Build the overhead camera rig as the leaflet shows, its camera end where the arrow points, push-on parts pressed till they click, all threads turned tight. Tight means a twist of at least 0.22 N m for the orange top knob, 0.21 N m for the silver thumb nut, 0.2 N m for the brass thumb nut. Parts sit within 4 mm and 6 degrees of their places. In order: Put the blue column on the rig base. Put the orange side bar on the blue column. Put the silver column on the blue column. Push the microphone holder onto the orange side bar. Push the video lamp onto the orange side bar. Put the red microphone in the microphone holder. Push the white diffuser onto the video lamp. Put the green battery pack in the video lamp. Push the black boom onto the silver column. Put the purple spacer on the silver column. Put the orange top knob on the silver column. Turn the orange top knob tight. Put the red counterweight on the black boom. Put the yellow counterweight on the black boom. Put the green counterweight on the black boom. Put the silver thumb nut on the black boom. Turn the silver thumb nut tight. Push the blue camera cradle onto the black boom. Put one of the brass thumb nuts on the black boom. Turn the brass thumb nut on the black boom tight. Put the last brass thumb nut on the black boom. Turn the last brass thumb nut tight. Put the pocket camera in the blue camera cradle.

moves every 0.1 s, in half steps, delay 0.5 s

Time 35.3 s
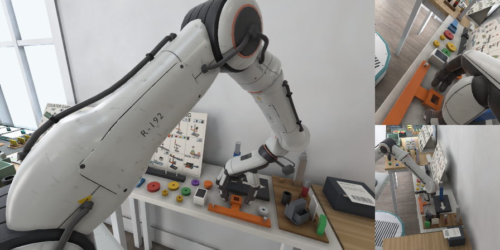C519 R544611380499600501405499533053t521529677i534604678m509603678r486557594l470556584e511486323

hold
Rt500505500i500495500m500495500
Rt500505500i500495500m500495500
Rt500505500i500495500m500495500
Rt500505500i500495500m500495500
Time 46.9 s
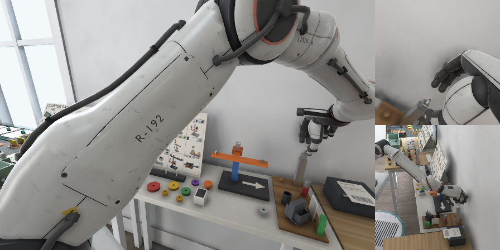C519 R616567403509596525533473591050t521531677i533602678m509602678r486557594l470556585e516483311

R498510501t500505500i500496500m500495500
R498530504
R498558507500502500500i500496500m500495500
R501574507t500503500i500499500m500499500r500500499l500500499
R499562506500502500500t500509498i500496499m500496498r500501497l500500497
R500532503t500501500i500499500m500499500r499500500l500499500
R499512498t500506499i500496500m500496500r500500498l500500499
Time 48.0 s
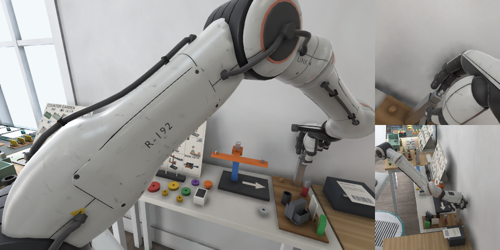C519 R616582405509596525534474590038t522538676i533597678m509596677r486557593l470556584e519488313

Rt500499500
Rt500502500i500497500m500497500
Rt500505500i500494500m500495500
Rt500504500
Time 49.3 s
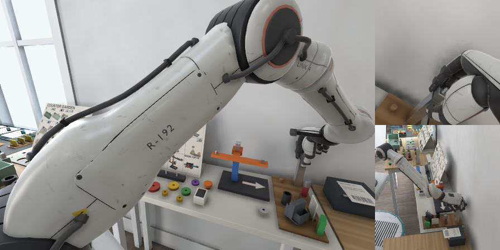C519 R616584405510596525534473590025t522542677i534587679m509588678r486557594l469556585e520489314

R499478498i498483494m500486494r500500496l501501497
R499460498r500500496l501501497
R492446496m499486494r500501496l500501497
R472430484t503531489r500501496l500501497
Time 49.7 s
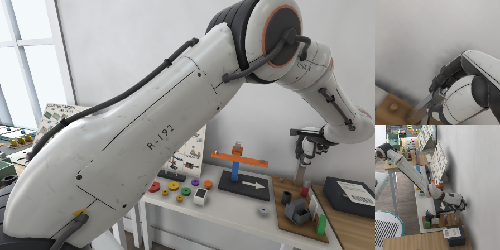C519 R616584405510596525534473590022t522544676i533586678m509587678r486557591l470556582e520489314

R448424472
R428430463r499501496l500501497
R416446461
R410452466
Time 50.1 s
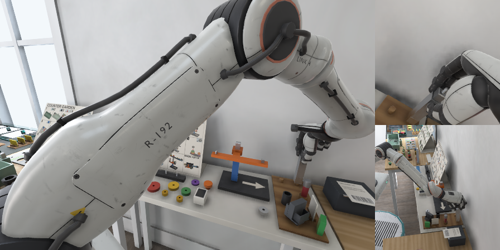C519 R616581405509596525534473590021t521544676i534586678m510587677r486557587l470557578e519487313

R409450475r500502498l500501498
R408448486
R407446492
R408444499
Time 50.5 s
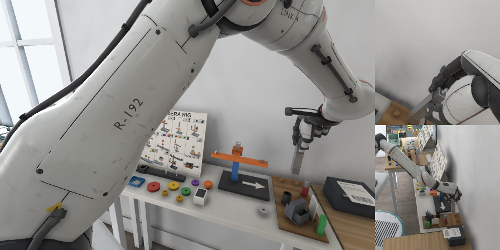C519 R605565399511596526534472590021t521544676i534585678m509586677r486558582l469559574e508475308

R407442504
R409442510
R412442518500498503500
R418442531
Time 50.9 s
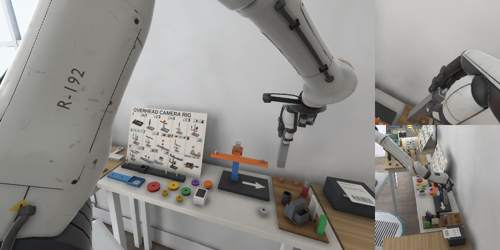C519 R586554395511596526534472590021t521544676i534585678m509586677r486560580l469560572e491463300

R424446542
R439456545
R454470539
R474494523
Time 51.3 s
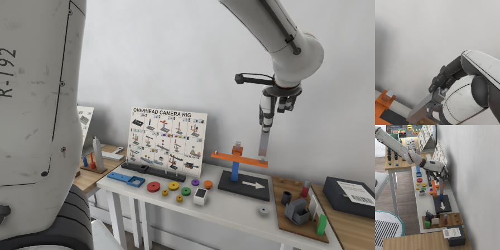C519 R567542396511596526534472590021t521544676i534585678m509586677r486560580l469560572e474457293

R487508510
R496510501
R499502498
hold
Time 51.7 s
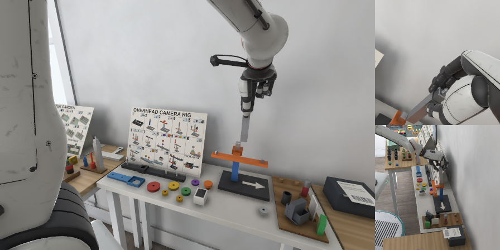C519 R552532405510596525534473590021t521544676i534585678m509586677r486560580l469560572e465455289

hold
Rt505531489r499501499
hold
R502498496
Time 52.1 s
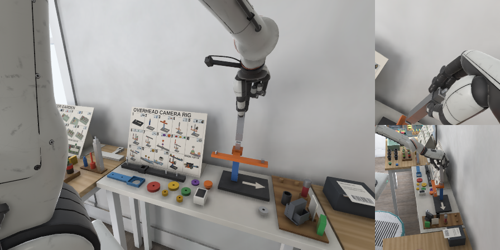C519 R549533408509596525534473590021t521544676i534585678m509586677r486560580l469560572e465455290

hold
hold
hold
R500498500498500501500
R500500503495502504500
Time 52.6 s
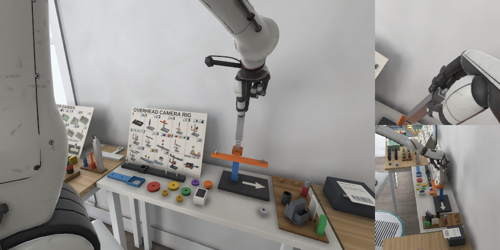C519 R549533408509596525534473590021t522544676i534585678m509586677r485561579l469560572e465455290

R498502504492502503500
R499502506492502503500
R500502503494502502500
R500506500
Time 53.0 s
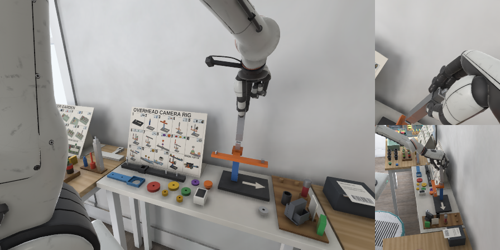C519 R550533408509596525534473590021t522544676i534585678m509586677r485561579l469560572e465455290

R499508498
R499508498
R499508498t504532489m500488495
R500508497
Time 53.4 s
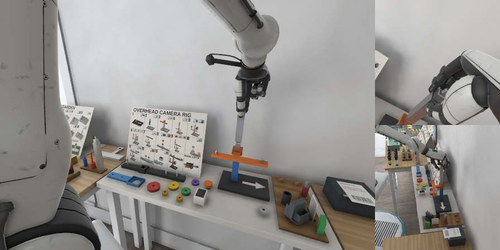C519 R549534408507597521535477591021t522544676i534585678m509586677r485561579l469560572e467455292

R499510496
R498510497
R499510498
R499510498
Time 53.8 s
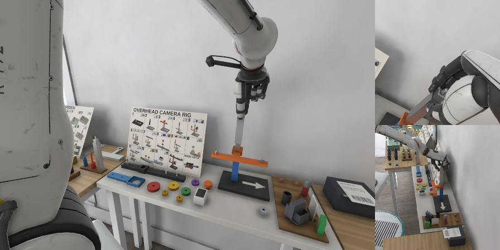C519 R549536409507598519536480591021t522544676i534585678m509586677r485561579l469560572e467456292

R500508497
R500508497
R499508498
R499510498
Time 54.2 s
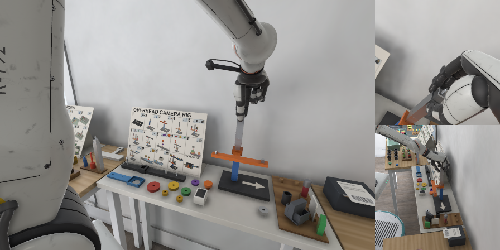C519 R549538409507598519536479591021t522544677i534585678m510586677r485561579l469560572e468456293

R499510498
R500510497
R498512497
R499518498
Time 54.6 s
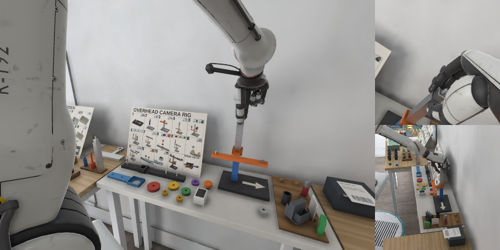C519 R550541409507598519536479591021t522544677i534585678m510586677r485561579l469560572e468456293

R499522498
R499526498
R498526497
Rt503530489m498486494
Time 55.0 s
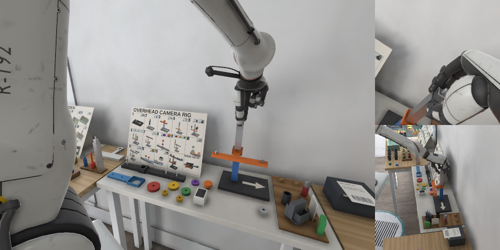C519 R550542409507598520536479591021t522544676i534585678m510586677r485561579l469560572e469456294

R500500500500500500500
R500498500
hold
hold
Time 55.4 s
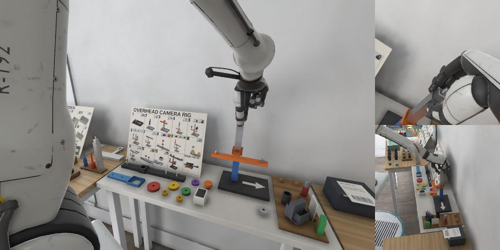C519 R550543409507598520536479591020t522544676i534585678m510586677r485561579l469560572e469456294

R499500498500500500500
hold
R499502498t502520494i498489497m500491497
Rt500505499i499497499m500498499
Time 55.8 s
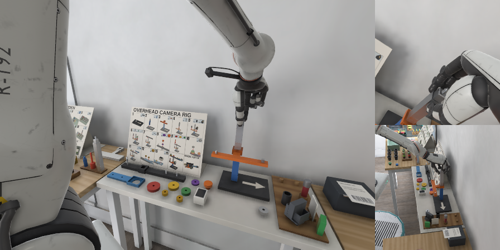C519 R550543409507598520536479591021t521544676i534585678m508586677r485561579l469560572e468456294

R499502496498500501500t500499500i500501500m500501500
R500500497t500499500i500501500m500501500
R499496498t500498500i500502500m500501500
R499490498t500498500i500502500m500502500
R499480498t500493500i500509500m500507500r500499502l500499502
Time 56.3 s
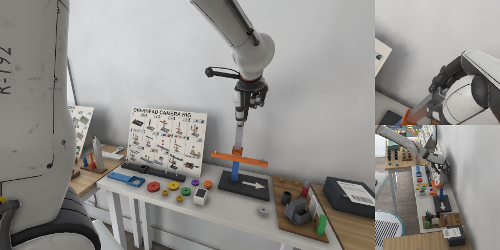C519 R550543409507598520536479591021t521544676i534586678m509587677r485561579l469560572e468456294

R500468497t500493500i500510500m500510500r501495505l501496504
R503456495t500495500m500507500r500497509l501497509
R511446489500502500500r500499505l501498505
R524454479497504502500r500500504
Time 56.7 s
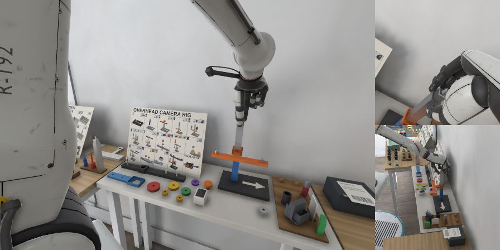C519 R549542409507598519536480591026t521541676i534588678m509589678r485561579l469560572e469456294

R547494466494506502500r500500503l500500502
R564536455492508503500
R569560451491510505500r500500503l501500502
R564562455491510505500r500500503l501500502
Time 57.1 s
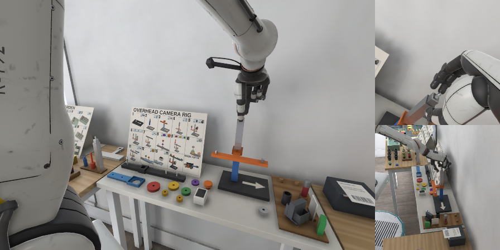C519 R550535408507598519536480591042t521535676i534598678m509598678r486557586l469556578e468456293

R561566455491510502500r500500503l501500502
R559568456491510502500r500500503l500500502
R555572460492510503500l500499502
R552578462494508502500
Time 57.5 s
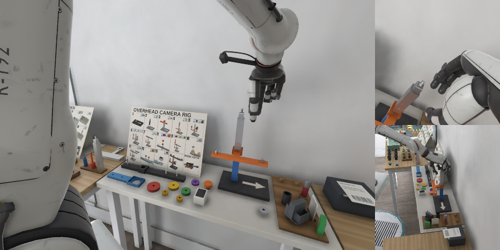C519 R561537400505599515541484590042t521535676i534599678m509598678r486557590l469556581e470456293

R544584465493506501500
R538588470493506501500l501500500
R533590477496506501500
R528594478497506500500
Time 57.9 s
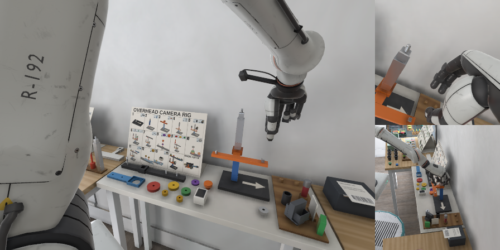C519 R572549392503600509547491588042t521535676i534599678m509598678r486557593l470556583e478458297

R525594480497504500500
R522588483497504500500
R519574485
R511556489499502498500
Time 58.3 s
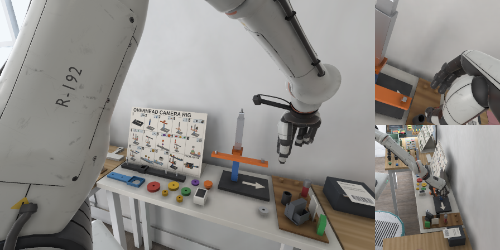C519 R583570384500600503552497585042t521535676i534599678m509598678r486557594l470555584e489462301

R505536493
R500524497
R500510497
hold
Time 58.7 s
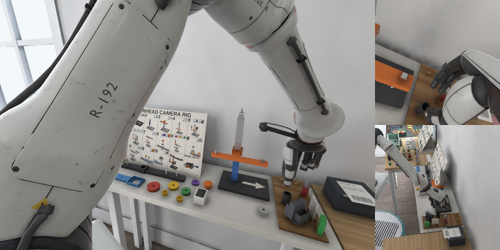C519 R589590380499600501555500584042t521535676i534599678m509598678r486557594l470555584e499468306

hold
hold
hold
hold
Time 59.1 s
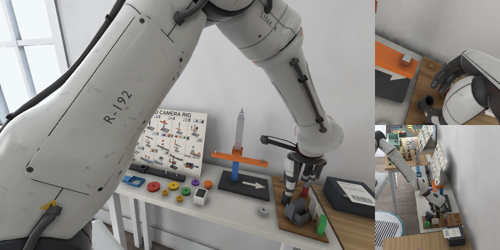C519 R590598379499600500555500583042t521535676i534599678m509598678r486557594l470555584e504472307

R498498501
R497498502
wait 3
R499514498500502500500
R500530497
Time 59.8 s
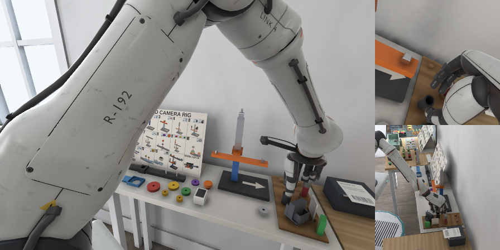C519 R591598379500600500555500583042t521535676i534599678m509598678r486557594l470555584e504472307

R499534498
R499526498
R499518498
R499512498
